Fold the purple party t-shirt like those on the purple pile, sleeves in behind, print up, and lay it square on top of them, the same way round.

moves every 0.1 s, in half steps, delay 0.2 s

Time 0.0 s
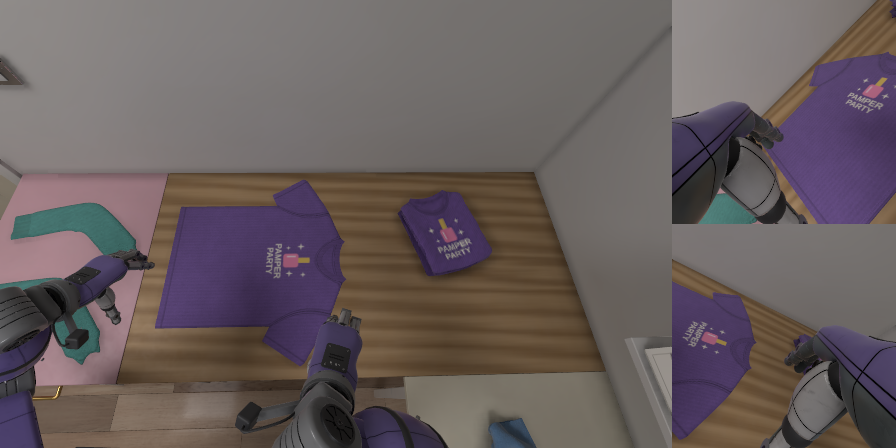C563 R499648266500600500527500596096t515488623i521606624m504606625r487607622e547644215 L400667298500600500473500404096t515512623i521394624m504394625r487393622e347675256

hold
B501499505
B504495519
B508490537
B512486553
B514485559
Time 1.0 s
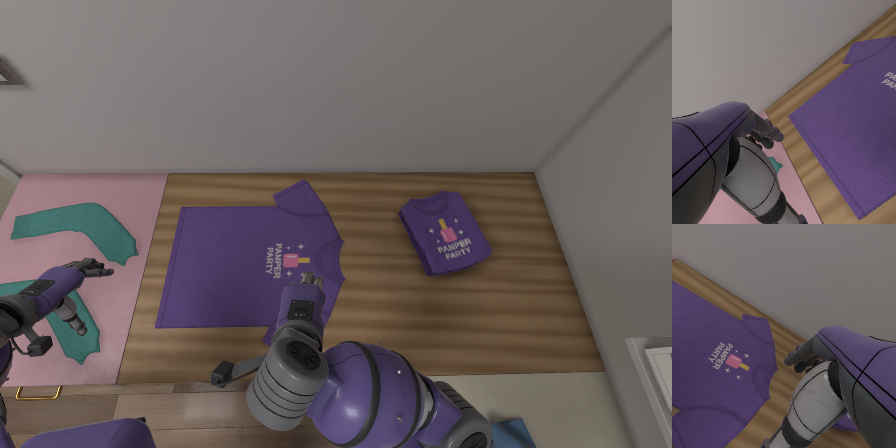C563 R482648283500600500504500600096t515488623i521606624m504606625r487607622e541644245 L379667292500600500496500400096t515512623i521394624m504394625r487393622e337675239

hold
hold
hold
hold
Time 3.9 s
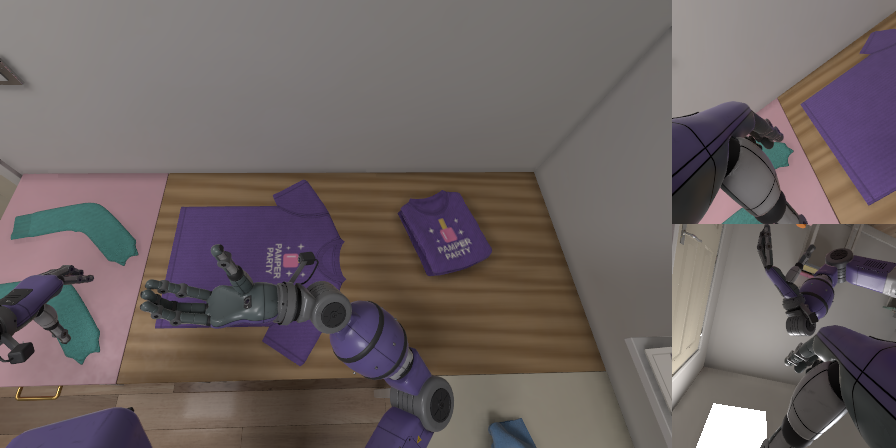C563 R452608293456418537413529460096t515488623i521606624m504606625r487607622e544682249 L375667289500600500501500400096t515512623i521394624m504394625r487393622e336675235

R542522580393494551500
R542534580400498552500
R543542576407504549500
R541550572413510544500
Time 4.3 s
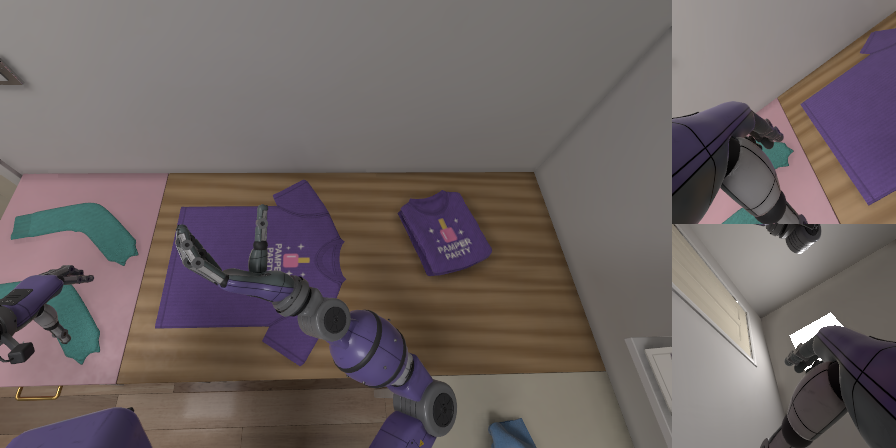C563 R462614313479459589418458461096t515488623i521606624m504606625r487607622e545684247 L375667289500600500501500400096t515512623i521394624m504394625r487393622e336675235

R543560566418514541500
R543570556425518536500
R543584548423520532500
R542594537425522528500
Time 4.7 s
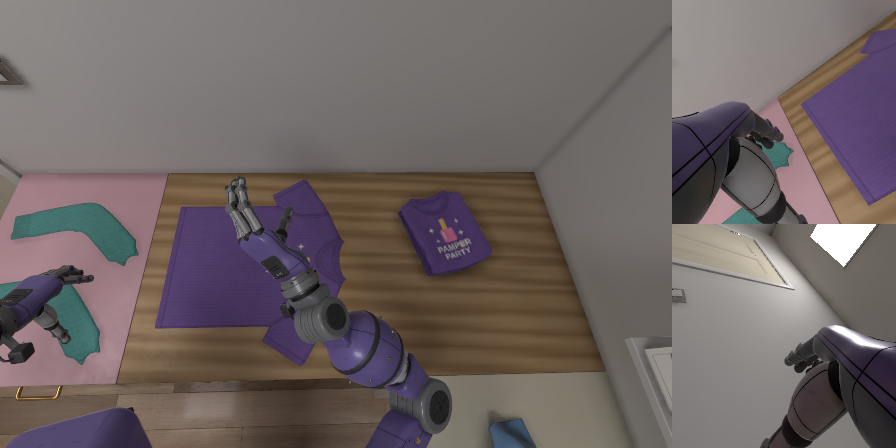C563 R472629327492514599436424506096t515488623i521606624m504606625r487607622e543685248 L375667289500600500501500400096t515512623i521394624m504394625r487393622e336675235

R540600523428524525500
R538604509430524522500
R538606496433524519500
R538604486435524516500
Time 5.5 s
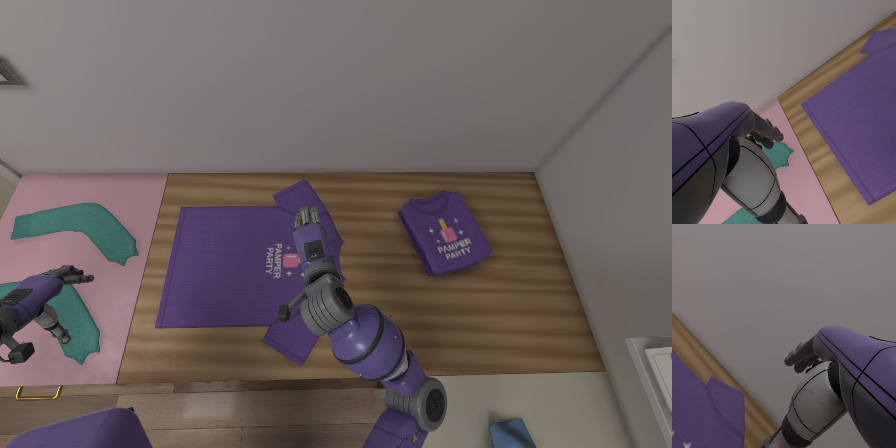C563 R489676326501591542477459588096t515488623i521606624m504606625r487607622e542687248 L375667289500600500501500400096t515512623i521394624m504394625r487393622e336675235

R525556464461520505500
R521546466466516502500
R518538471472514501500
R514530478479512501500
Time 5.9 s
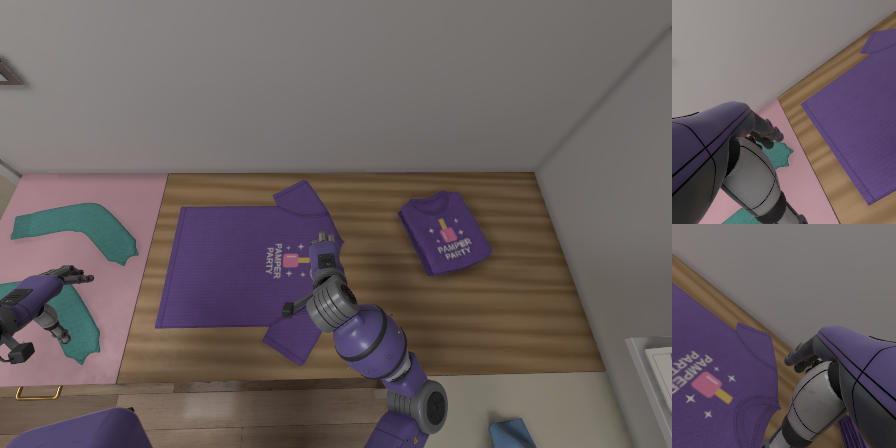C563 R495689317500599513492487599096t515488623i521606624m504606625r487607622e543689247 L375667289500600500501500400096t515512623i521394624m504394625r487393622e336675235

R511520483484508501500
R506510489490504500500
hold
R501500498
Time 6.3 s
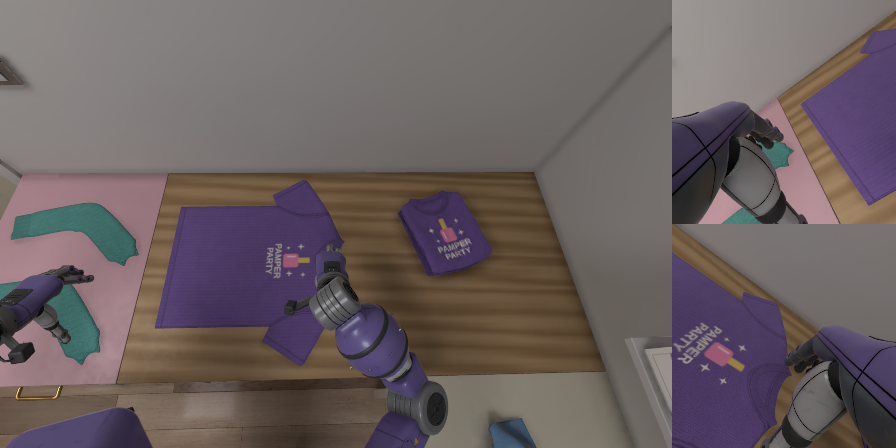C563 R497694312500600500499500600096t515488623i521606624m504606625r487607622e543689247 L375667289500600500501500400096t515512623i521394624m504394625r487393622e336675235

R500500500
hold
Rt500501500i500499500m500499500r500499500 Lt500499500i500501500m500501500r500501500
R500504500 L504506505t500497501i500502501r500502500
R500508500i500498501 L510514510t501500500i500503501r500501500e500502500
R500512500t500501501m500498500r500498500 L515522517t500498501m500503500r500503500e495498494
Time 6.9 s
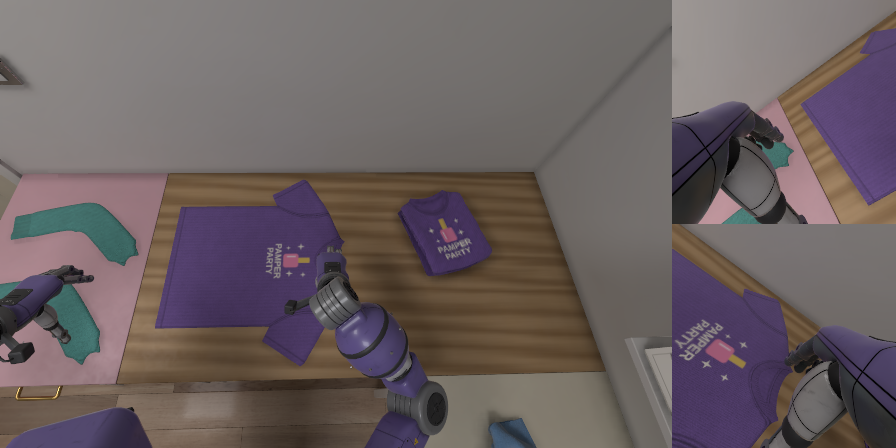C563 R497694312500600500498500600096t515489623i521604624m504606625r487606622e543689247 L375668290500600500501500400096t515511623i521396625m504394625r487394622e336675235

R500516500t500503501i500497501m500496500r500496500 L517528521t500497501i500503501m500501500r500501500e495494494
R500518500 L520532523t499495501i500503500m500505500r500505500e495496494
R500522500t500501500m500499500r500499500 L522538524t500493502i500503501m500501500r500506500e496498495
R500522500t500504501i500498500m500499500r500497500 L523542525t499500500i500499500r500502500e502506501
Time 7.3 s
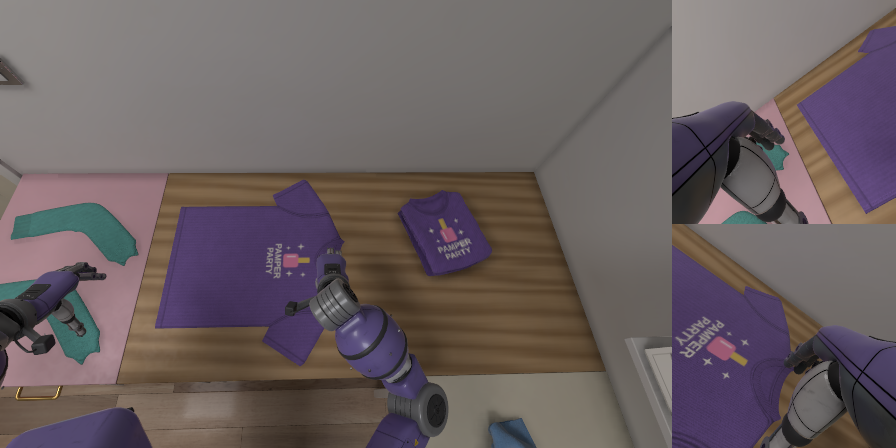C563 R497698312500600500499500600096t515491624i521602625m504602625r488602622e544691246 L379674294500600500501500400095t515508624i521399626m504397625r488397622e335674234

R500526500t500508502i500495501m500497500r500494500 L524548528t500497500i500504500m500505500r500503500e506518505
R500526500t500503500i500497500r500497500 L524550528t500499499i500503499m500505500r500505500
R500526500t500502500i500496500m500495500r500496500 L522552527t500497499i500503499m500506500r500505500
R500530500m500495500r500496500 L521556526t500498499i500503499m500505500r500505500
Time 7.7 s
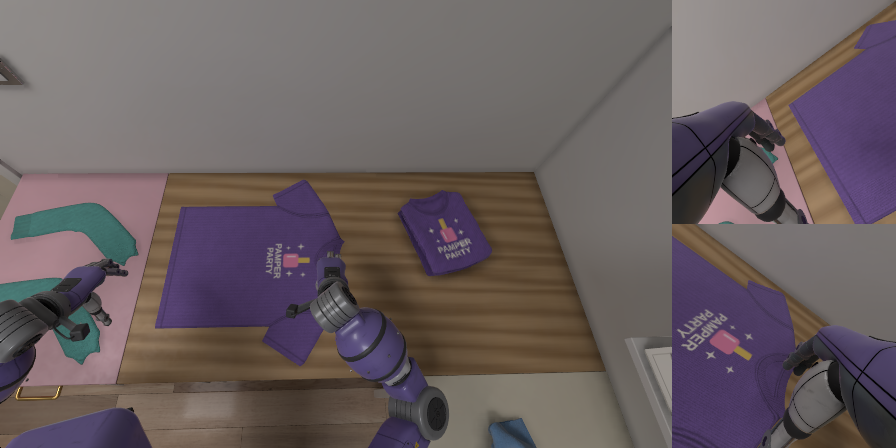C563 R497703312500600500499500600087t515497625i521598626m504600625r488598622e545693244 L384684300500600500501500400086t515503625i521404626m504402625r488403622e336677235

R500528503500502500500t500501499i500497499m500495500r500495500 L521558526t500496500i500505500m500505500r500505500
R502528501t500506499i500497499m500495500r500495500 L517556523t500494500i500506500m500505500r500505500
R500528500t500503499i500496500m500495500r500496500 L514556521t500494500i500506500m500505500r500505500
R498528499t500505500i500494500m500495500r500496500 L514558518t500495500i500506500m500505500r500504500
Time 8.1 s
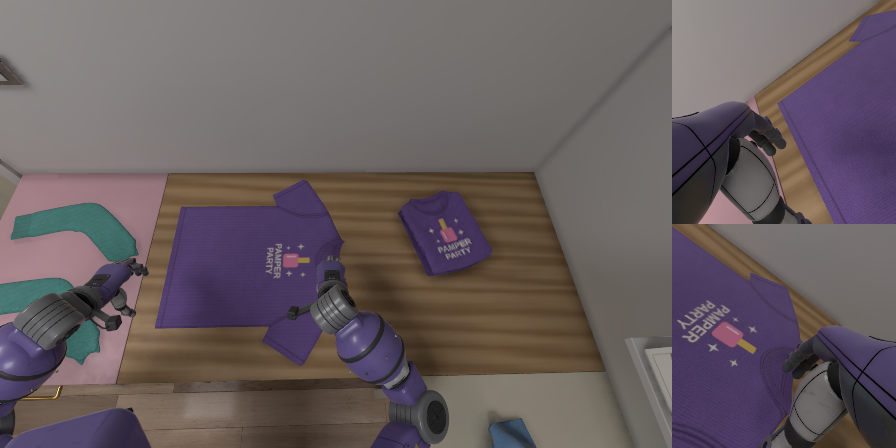C563 R497709313500600500499500600080t515498624i521593625m504594625r488593622e545696242 L388696305500600500501500400077t515499624i521408625m504408625r488409622e339683237

R500526500t500503500i500496500m500499500r500495500 L512556517i500502500m500501500r500504500
R500524500t500514500i500492500m500497500 L509552515t500488500i500507500m500503500r500503500
R500522500t500503500i500497500m500497500 L507550513t500497500i500504500m500503500r500503500
R500520500t500504500i500497500m500495500r500497500 L504548511t500496500m500502500
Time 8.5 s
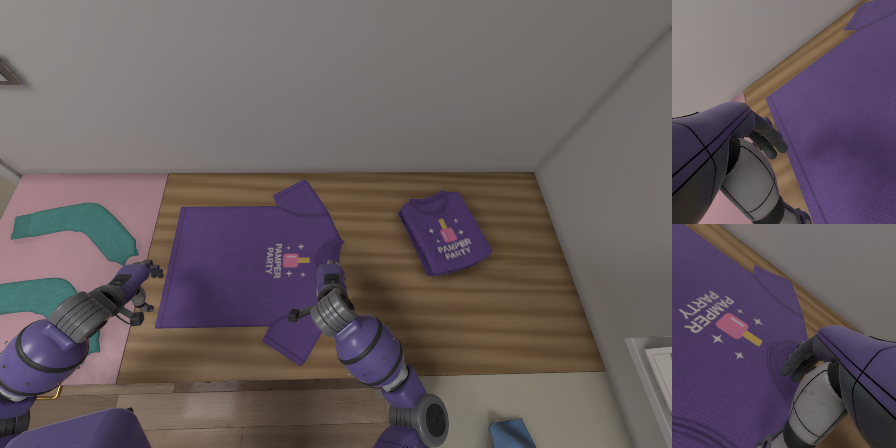C563 R497715313500600500499500600068t515505624i521587625m504590625r488587622e545699240 L391708309500600500501500400066t515493624i521414625m504411625r488414622e341689236

R500520500t500503500i500497500m500499500r500497500 L504544508t500501500r500501500
R500516500t500512500i500493500m500498500 L505536506i500501500r500501500
R500512500t500501500i500499500m500497500 L504530505t500495500i500503500m500502500e498506496
R500508500 L500518503t500490500i500506500m500503500
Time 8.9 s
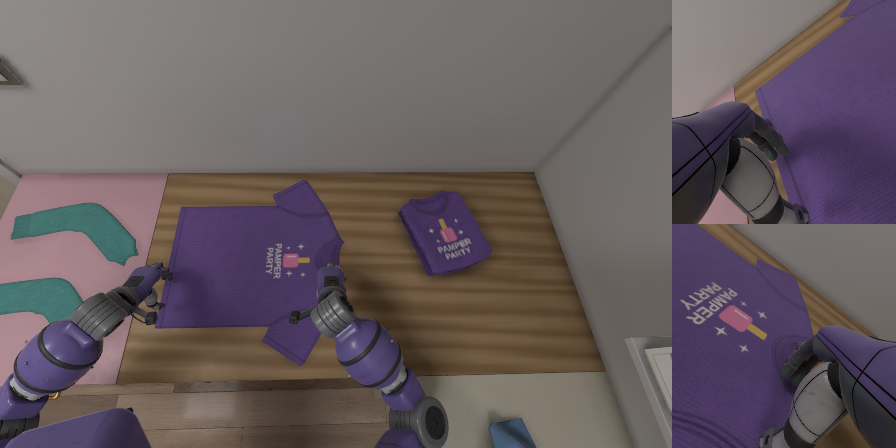C563 R497719313500600500499500600057t515513624i521582625m504586625r488584622e546700238 L392718311500600500501500400060t515490624i521417625m504414625r488416622e342693236

Lt500501500i500499500m500503500
Rt500498500 L500500500t500504500
hold
hold
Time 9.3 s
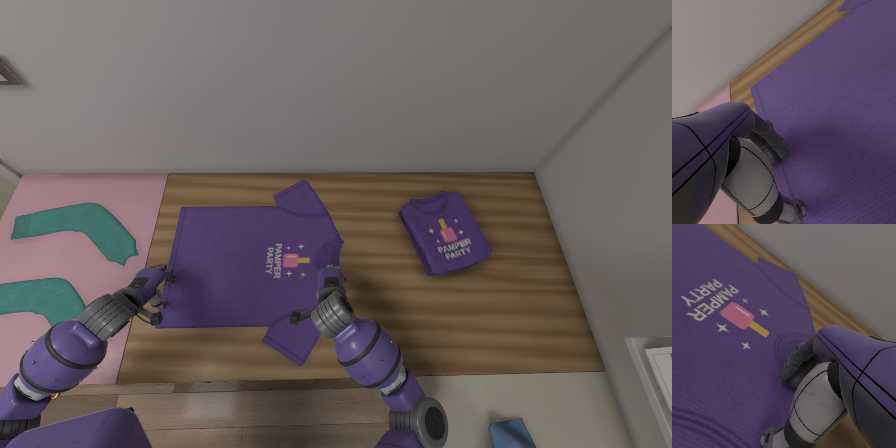C563 R497720313500600500499500600057t515511624i521583625m504583625r488584622e546701238 L392720312500600500501500400055t515487624i521418625m504416625r488416622e341693235

Re512482501
Re522464501
Re524456501
Re524452501
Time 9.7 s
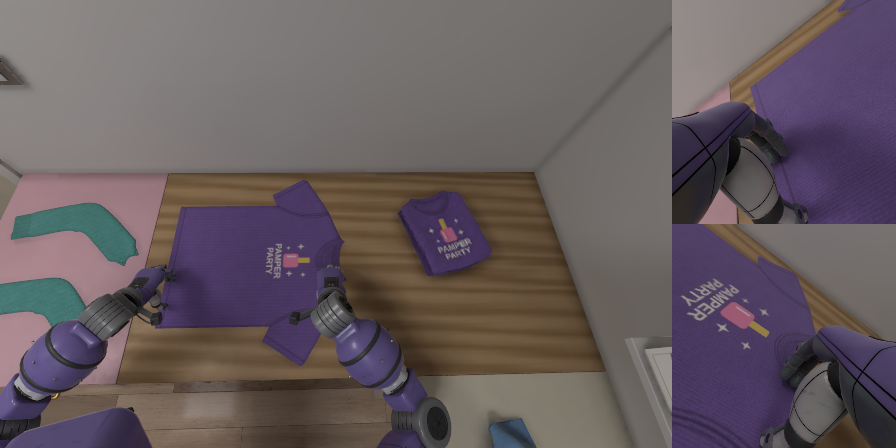C563 R497720313500600500499500600058t515511624i521583625m504583625r488584622e548697238 L392720312500600500501500400057t515489624i521417625m504417625r488416622e341693235

Re522454501
Re517458501
hold
hold
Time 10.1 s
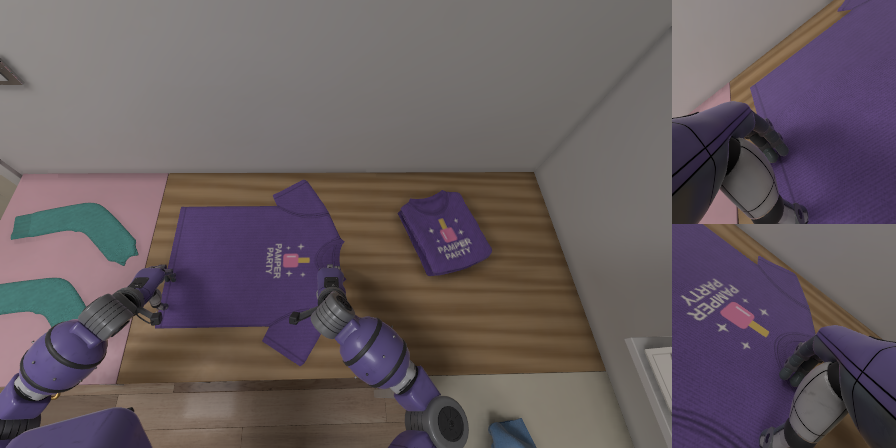C563 R497720313500600500499500600058t515511624i521583625m504583625r488584622e552687238 L392720312500600500501500400058t515489624i521417625m504417625r488416622e341693235

R500502500
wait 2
R500502500 L500502500
R500506500 L500506500
R500508500502500501500 L500508500503500500500
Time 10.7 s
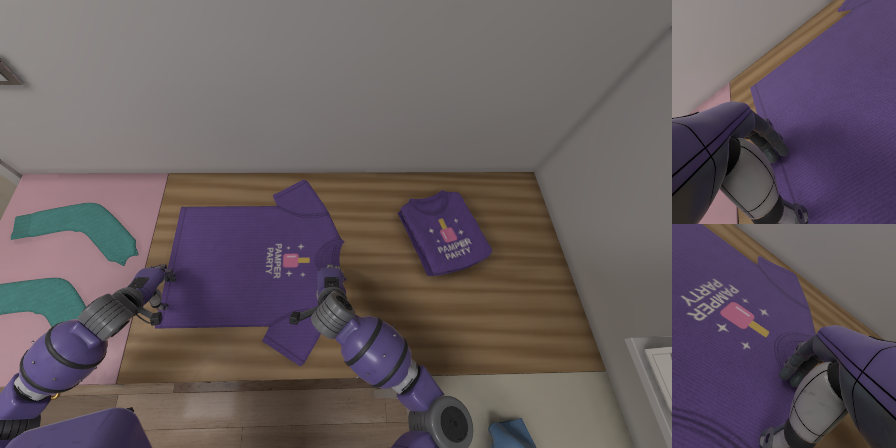C563 R497720313500600500499500600058t515511624i521583625m504583625r488584622e553687238 L392720312500600500501500400058t515489624i521417625m504417625r488416622e341693235

R500510500503500500500 L500510500
R500510500503500500500 L500512500
R500512500 L500512500503500500500
R500510500502500501500 L500508500
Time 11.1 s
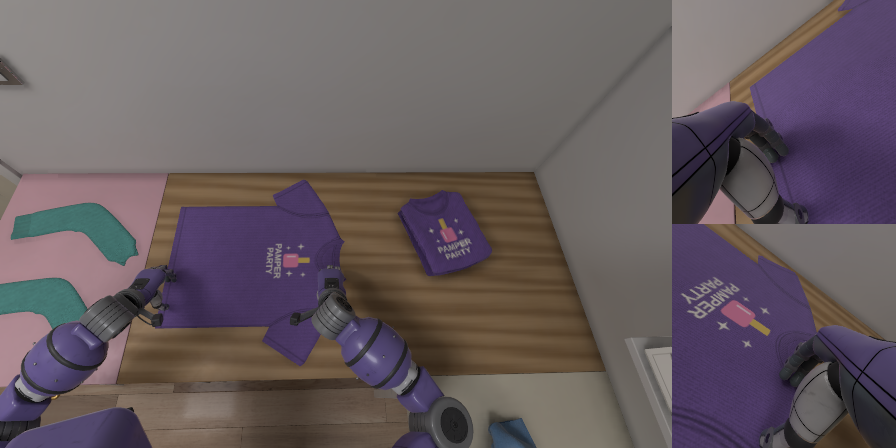C563 R497722313500600501499499600058t515511624i521583625m504583625r488584622e553688238 L392722312500600501501501400058t515489624i521417625m504417625r488416622e341694234

R500506500503500500500 L500506500
L500506500
R500506500
hold
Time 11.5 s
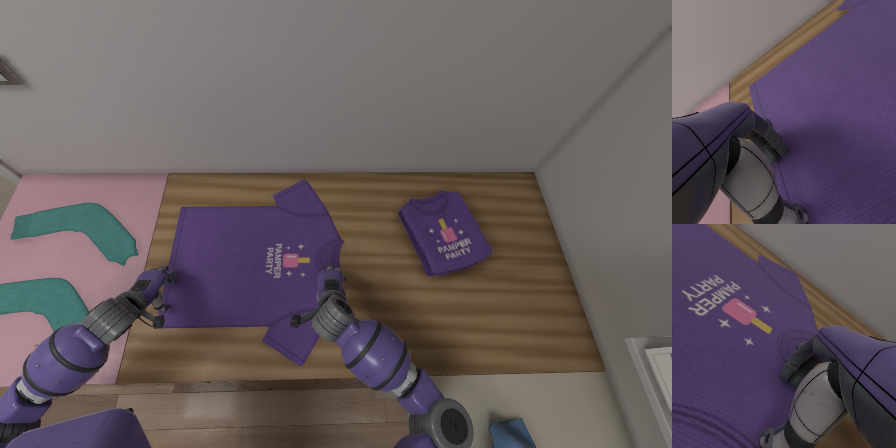C563 R497723313500600503499497600058t515511624i521583625m504583625r488584622e553688237 L392723312500600503501503400058t515489624i521417625m504417625r488416622e341695234

hold
Rt500501500i500499500r500495500 Lt500499500i500501500r500505500
Rt500512499i500493500m500497500r500494500 Lt500488499i500507500m500503500r500506500
Rt501524497i500487499m500493499 Lt501477497i500513499m500507499
Rt502532493i500483497m500490498r500497500 Lt502469494i500517498m500510499r500503500
Rt502529492i500483497m500488498r500494500 Lt502472492i500517497m500512498r500506500
